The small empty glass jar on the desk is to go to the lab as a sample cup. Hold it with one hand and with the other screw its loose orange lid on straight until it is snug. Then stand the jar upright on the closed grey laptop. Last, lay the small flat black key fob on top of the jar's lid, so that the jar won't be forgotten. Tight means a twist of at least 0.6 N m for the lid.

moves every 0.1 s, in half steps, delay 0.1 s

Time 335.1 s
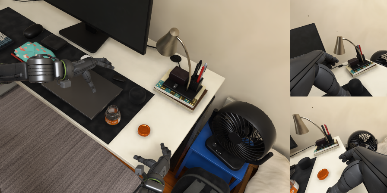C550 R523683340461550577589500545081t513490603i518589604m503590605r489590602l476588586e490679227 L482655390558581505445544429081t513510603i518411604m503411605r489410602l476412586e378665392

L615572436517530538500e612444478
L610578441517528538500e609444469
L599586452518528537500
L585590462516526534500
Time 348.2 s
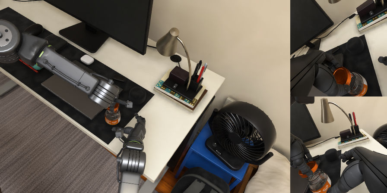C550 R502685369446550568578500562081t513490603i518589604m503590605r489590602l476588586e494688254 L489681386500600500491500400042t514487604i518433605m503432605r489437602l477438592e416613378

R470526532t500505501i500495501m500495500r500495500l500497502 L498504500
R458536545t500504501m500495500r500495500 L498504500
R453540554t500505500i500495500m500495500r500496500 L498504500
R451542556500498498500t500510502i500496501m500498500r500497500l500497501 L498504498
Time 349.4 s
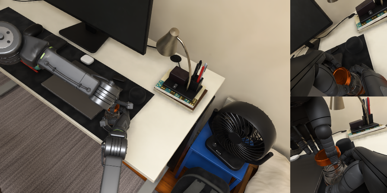C550 R488697385446550567577500563054t513505604i518571605m503572605r490570602l477567592e484695268 L489683386500600500491500400042t512487604i518433605m503432605r489437602l477438592e417614378

Rt501521498i500493500m500497499r500499500 L498504500
Rt502534494i499487499m500494499r500497499 L498504498500500500500
Rt502537492i499483498m500491499 L498504498
Rt501536491i499480497m500488498l500499500 L500504500
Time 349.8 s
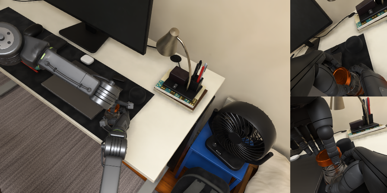C550 R488697385446550567578500563052t514508605i517572605m503574605r489571602l477569592e484695268 L490683385500600500491500400042t513487604i517433605m503432605r489437602l477438592e417615378

Ri500479497r501495500l500498500 L500504500
hold
L498502500
hold
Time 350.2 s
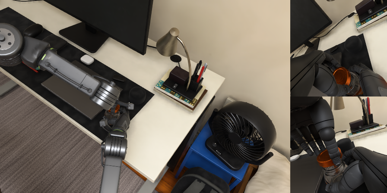C550 R488697385446550567578500563052t514508605i518572605m503573605r490571602l477568592e484695268 L490684385500600500491500400042t513487604i517433605m503432605r489437602l477438592e417615378

hold
L498504502498500504500
R498504500 L501508504493500509500
Rt499535491 L503510504488500515500e514510486
L505514505486500518500e521510476
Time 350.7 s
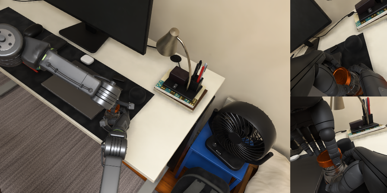C550 R488697385446550567578500563052t514508605i518572605m503573605r490571602l477568592e484695268 L490684386498600498491498400042t513487604i517433605m503432605r489437602l477438592e418616377

R498504500 L503516504483500520500e524508473
L498512500486500514500e519502480
L493506495
L491504495502500496500
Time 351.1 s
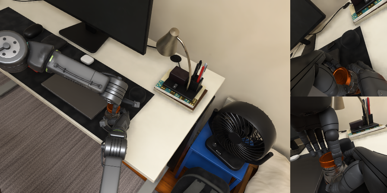C550 R488697385446550567578500563052t514508605i518572605m503573605r490571602l477568592e484696268 L490686386487599489492488401042t513487604i517433605m503432605r489437602l477438592e421617374

R498504502 L491504495512500487500e484496518
L492506497517500480500e476502527
L493508495517500478500e478508527
L496510498512500481500e483508520
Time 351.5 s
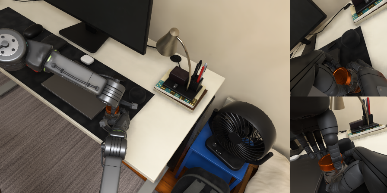C550 R488697385446550567578499563052t514508605i518571605m503573605r490571602l477568592e484696268 L489687385492599494491493401042t513487604i517433605m503432605r489437602l477438592e420617376

L498510500e493510511
L500508502504500497500e498508504
R498504500
hold
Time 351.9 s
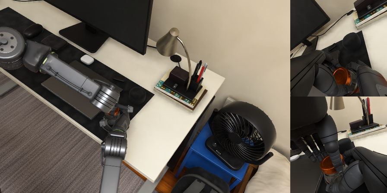C550 R488697385446550567578499563052t513508605i518571605m503573605r490571602l477568592e484696269 L490688385500600499491499400042t513487604i517433605m503432605r489437602l477438592e418619378

hold
L498504500498516500500e488500513
L498504498498534500500e474512529
L496506498498564500500e447518552
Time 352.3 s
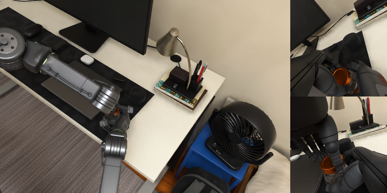C550 R488697385446550567578499563052t513508605i518571605m503573605r490571602l477568592e484696269 L490688385500600500487500401042t513488604i517433605m503432605r489437602l477438592e416620380

L496504498500590500500
L494504497500608498500
L494504497500616498500
L494504497498618498500e425496549
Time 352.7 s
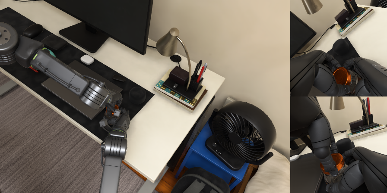C550 R488697385446550567578499563052t513508605i518571605m503573605r490571602l477568592e484696269 L489688385499600500442499419042t513488605i517433605m503432605r489437602l477438592e405621390

L492504499498618498500
L492504499498618498500
L492504501498618498500
L494504503500618498500
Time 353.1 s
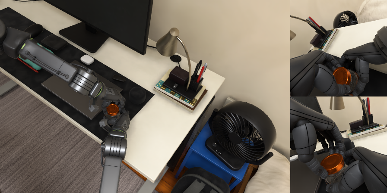C550 R488697385446550567578499563052t513508604i518571605m503573605r490571602l477568592e484696268 L488688384499600500407499465042t514488605i517433605m503432605r489437602l477438592e397622394

L496504503500616498500
L496504503498618498500
L493504505496618498500
L494506503496620498500e555552465
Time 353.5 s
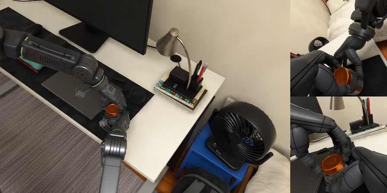C550 R488697385446550567578499563052t514508605i518571605m503573605r490571602l477568592e484696269 L488688385498600501404498529042t515487605i517433605m503432605r490438602l477438592e394630396

Rt498535491m501488499 L494506503496616498500t498474493i500516497m501509498r500502500
L496504501498598498500t499491499i500506500m500504500r500501500
L496504501498574498500t500501500i499500500m499500500r500499500l500499500e579498448
L498502502498546500500t500502500i499499500m500499500r500499500l500498500
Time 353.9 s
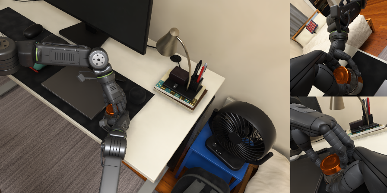C550 R488697385446550567578499563052t513508605i518571605m504573605r490571602l477568592e484696269 L487688386499600500445500584044t516488604i518431606m503431605r489437602l477438592e407638388

Lt500502500i500499500m500499500r500498500l500497500
L500500500t499503500i500499500m501498500r500497500l500497500
L502500498500500500500t499507500i500496500m500495500r500493500l500492500
L500496498502488500500t498507500i501493500m501492500r500491500l499489499
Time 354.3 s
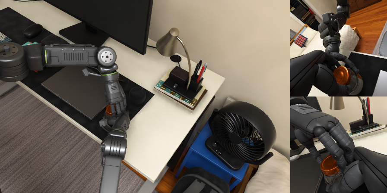C550 R488697385446550567578499563052t513508604i518571605m504574605r490571602l477568592e484696268 L487688386499600499458500591049t516491605i517429605m503429605r489435602l477435592e412637384

L500494498502470500500t498505500i501494500m501495500l500490499e468484528
R498504500500500500500 L500496498502440500500t498501500i501499500m501500500r500495500l500491498
L500498498500412500500i500503500m500504500r500496500
L500500498500392498500t499499500r500496500l500499500
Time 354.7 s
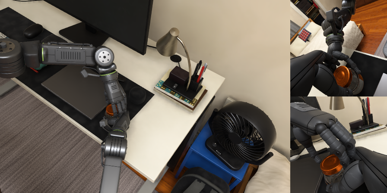C550 R488697385446550567578500563052t513508604i518571605m504573605r490571602l477568592e484696268 L488688386499600501445499583061t514496605i518423606m504423605r490428602l477424591e407636388

L502500498500384498500t499499500l500501500
L502502496498384498500i500501500l500502501e465408518
L502502496498388498500r498498500
L499502496496392498500r498499500e512400483
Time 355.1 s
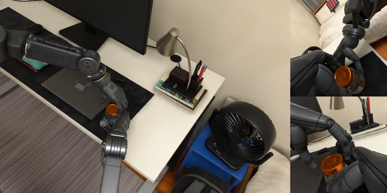C550 R488697385445550567578500563052t513508604i518571605m504574605r490571602l477568592e484695268 L488687386498600501406498535056t513495605i518426606m504428605r490425602l477424591e396627395

L499502496498394498500m499498500r499501500e516446484
L500500498498390498500e520486486
Rt501535491i498480497 L504498502500384498500m500499500r501502500
L506498503502380496500
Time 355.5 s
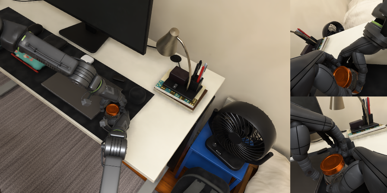C550 R488697385446550567578500563052t512508604i518571605m504574606r490571602l477568592e484696268 L488688385498600499406498467056t513495605i518427606m503427605r489425602l477425592e399616393

L504498502502380498500e564498458
R498502500 L502500500502380498500
L502498500502380500500e571526449
L500500500502396500500
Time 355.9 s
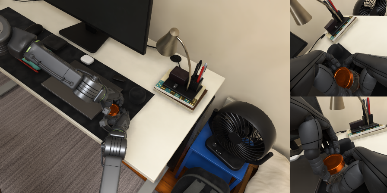C550 R488697385446550567578499563052t513508604i517571605m504574606r490571602l477568592e484696268 L489688386500600499440499420056t513495605i518427606m503426605r490426602l477425592e407616388

L498502500500418502500e552514454
L496504498500448502500
L496502498500472502500e521486474
hold
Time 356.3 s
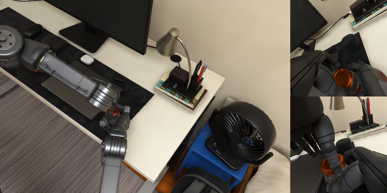C550 R488697385446550567578499563052t513508604i517571605m504574606r490571602l477568592e484696269 L489688386500600499486499401056t513495605i518427606m503426605r490426602l477425592e416619380

hold
hold
L498500500
Lt500497500i500502500m500503500r500503500l500503500
L498502498t500491500i500508500m500509500r500509500l500509500
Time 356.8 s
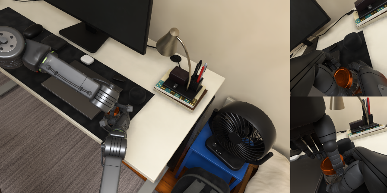C550 R488697385446550567578499563052t513508604i517571605m504574606r490571602l477568592e484696269 L489687386499600499491499400056t513495605i518427606m503426605r490426602l477425592e417618379

L498504498t500488500i500511500m500512500r500512500l500511500
L498506498t500497500i500511500m500512500r500512500l499511500
Li500500499m500501500r500504500l500503500
R498502500 Lt501484498i500505499m501503499
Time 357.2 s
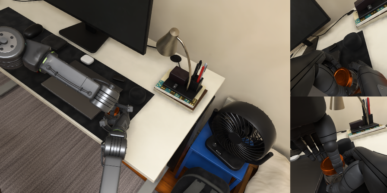C550 R488697385446550567578499563052t512508604i517571605m504574606r490571602l477568592e484696269 L489688386499600499491499400045t513491605i518434606m503433606r490437602l477436592e417618379

R498502500t502535491 L496504498500508500500t502470494i499511498m501505498r500498500l500498500
L496504498500538500500t502464490i499516497m500509497e472518533
L496504499500570498500t502467491i499517497m500511497r500505499e445520555
L496504499500594498500t501467490i499521496m501514497r500506499l500502500
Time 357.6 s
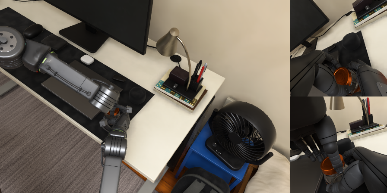C550 R488697385446550567578499563052t513508604i517571605m504574606r490571602l477568592e484696269 L489688385499600500480499402043t514487604i518433605m503432605r490437602l477436592e414620382

L496502499500604498500
L496502499500606498500
L496502498498608498500t499466489r501505499
L494502499498608498500e437498538
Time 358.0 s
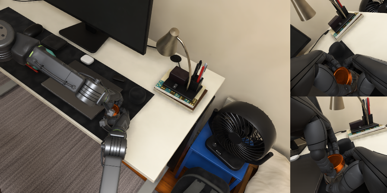C550 R488697385446550567578499563052t513508604i517571605m504574606r490571602l477568592e484696269 L489688385499600500436499423042t515488605i517434605m503433605r489439602l477438592e405621390

R498502500500498500500 L494502499498608498500
L496502499500608498500
L496502499500604498500
L498502502499590496500
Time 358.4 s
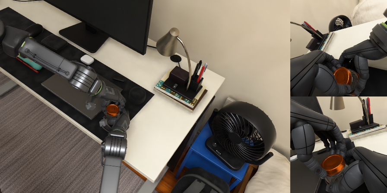C550 R488697385446550567577499563052t513508604i517571605m504574606r490571602l477568592e484696268 L488688385498600500402498482042t515488605i517434605m503433605r490439602l477438592e395623396

L498502502499574496500t498466489
L498502502498562498500
L498502502498558498500
L498502500498556498500
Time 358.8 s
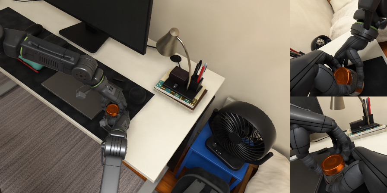C550 R488697385445550567577499563052t514508604i517572605m504574606r490571602l477568592e484696268 L488688385499600500403499524042t515488604i517434605m503433605r490439602l477438592e394630396

R498502500500498500500 L496502499498556498500t497466489i500519496
L496502499500556500500e524524485
L496502498500556500500
L498502498500556500500t495466489i500520496
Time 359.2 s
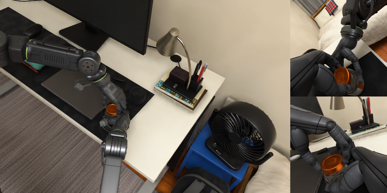C550 R488697385445550567577499563052t515508605i517572605m504573606r490571602l477568592e484696268 L488688385500600500415500553042t516488604i518433605m503433605r490440602l477438592e397636394

Rt498535491i500480497m500488498 L498502498500554500500
L496502498500544500500
R498502498500496502500 L496502498500534500500t491467489e533496480
L496502498500526498500
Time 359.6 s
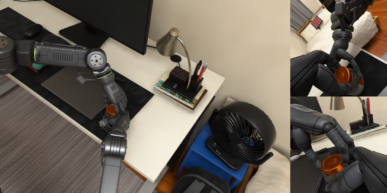C550 R488697385446550567578499563052t515508605i517571605m504573605r490570602l477568592e484696268 L488688386499600499432500573041t519487604i517433605m502433605r490441602l477438592e403638391

Rt497536491 L496502498500524498500t488467489i500521495r501502500
R498500500500500500500 L498500498500496500500
L498500500t486467489r501501500
Rt496536491
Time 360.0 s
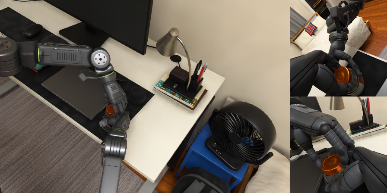C550 R488697385447550568578499562052t515508605i517571605m504573605r490570602l477568592e483696269 L488688385499600499436500577041t519487604i517433605m502433605r490441602l477438592e403637391

hold
Lt487467489r501503499
R498502498t495536490i501480497r501495500 L498502498500500500500t494479495i501513498m501508498r501502499
L498502498500498500500t499496500i500502500m500501500r500501500
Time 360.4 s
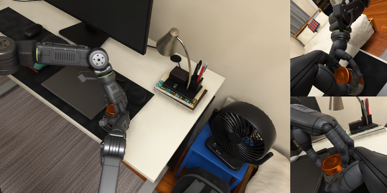C550 R488697385447550568579499562052t515508605i517571605m503573605r489570602l477568592e483696269 L488688386499600499433500574042t517488604i517433605m502433606r490440602l477438592e403637391

L496502498500492500500t500501500i500499500m500499500r500499500l500499500
L496500499500484500500t498501500i500499500m500498500r500498500l500498500
L498500500500476500500t498501500i500498500m500498500r500497500l500497500
L498500500500472500500t499502500i500498500m500497500r500496500l500497500
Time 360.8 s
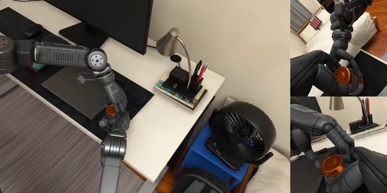C550 R488697385446550568578499563052t512508604i518571605m504573605r490571602l477568592e484696268 L488688385499600499427500568047t518490604i517430605m502431606r490439602l477436592e401637392

L498500498500472500500t498508500i500493500m500493500r500489500l500490500
L498500500500478498500t497507500m500491500r500488500l500489500
L500502500500486498500t496504500i500496500m500491499r500490500
L500500500t497500500i500501500m500492499r500491500
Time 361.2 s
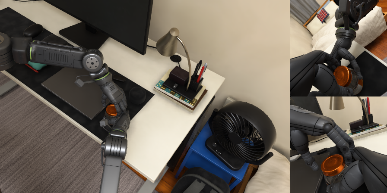C550 R488697385446550567578500563052t511508604i518571605m504573605r490571602l477568592e484696268 L488688385499600499419500559058t516496605i517424605m504427606r490432602l477425592e398636394

Rt500536491r500495500 L502496500500496500500i500503500r499492500
L502486498500496500500t499499500r499491500
L502474500498490500500m498495499
L499460504498482500500r499493500
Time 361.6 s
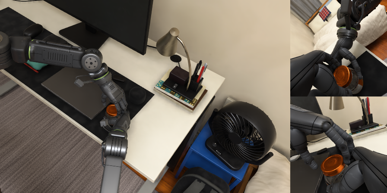C550 R489697385445550567578500563052t512508604i518571605m504573605r490571602l477568592e484695268 L488687386499600499417500556058t513496605i517426605m504423605r490426602l477426592e397635394

L498452514496470501500r500497500
L497450526496460501500m500502501r500503500
L495456536494452501500m500506501r500504500
Rt501535491 L496464546494448501500r500504500e479460509
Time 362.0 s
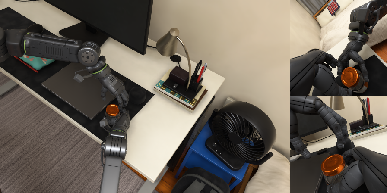C550 R488697385446550567578499563052t511508604i518571605m504573605r490572603l477568592e484696268 L488679388499600497409500541059t513495605i517427605m503421605r489423602l477426592e395631396

L495472554492448501500e479462507
L495480558492448499500e485466506
L494486562492448499500
R498500500t502535491 L494492564494446499500
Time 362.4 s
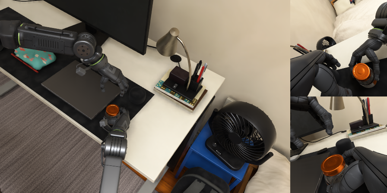C550 R488697385446550567578499563051t511508604i518571605m504573605r490572603l477568592e484695268 L488675397500600492401501512057t513495605i517427605m503426605r489426602l477426592e391625398

R496494501 L494498564494446499500
R491480507 L496502562494446497500
R480462516500496500500 L494506562494448497500
R464448530500492500500 L494506562494448497500
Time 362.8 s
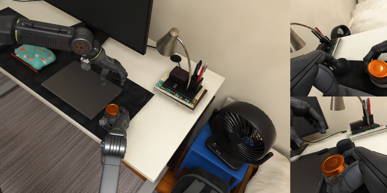C550 R488695386446550567578499563052t511508604i518571605m504573605r490572603l477568592e484696269 L487674408504599489402502481057t513495605i517427605m503426605r489426602l477426592e389622398

R448444544500486500500t503535491i499481497m499488498 L494510562495448495500t500497500i500503500m501504500r500503500l500502500e504482497
R434452558500484500500 L494514562495446495500t500493500m501502500
R423466567500482500500 L494516562497446496500t500499500i500501500r500501500l500499500
R417484570500480500500e479490584 L494516560497446496500t500494500i500503500m500502500r500501500l499498499
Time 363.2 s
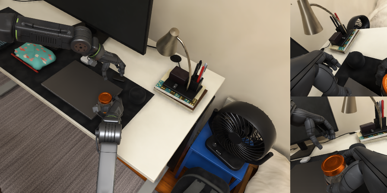C550 R479687394441550563573500569051t512508604i518571605m503573605r490571603l477568592e485695278 L487676418509599487412502453051t513492605i517429605m504428605r489428602l478430593e390619398

R417502570502480500500 L495518558497448496500t500501500i501500500m500501500
R421522565502482500500e483486566 L493520558497448494500l499498499
R434536556500484500500e497482552 L493522558497446494500i500499500l499498499
R453542538e502484534 L495526556499446494500
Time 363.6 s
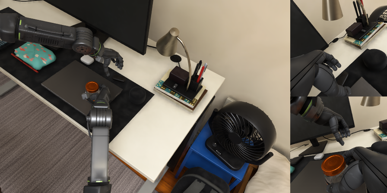C550 R464688406433550555564500577051t512508604i518571605m503573605r490571603l477568592e481692292 L486679430517598489433503426050t513492605i518429605m504429605r489428602l477429593e393619397

R473538523500494500500e501492520 L495526554499448494500
R487526510 L495526552499450494500
R494516503 L496524546499454494500e528530487
R498506500 L497520536501462496500e526528487
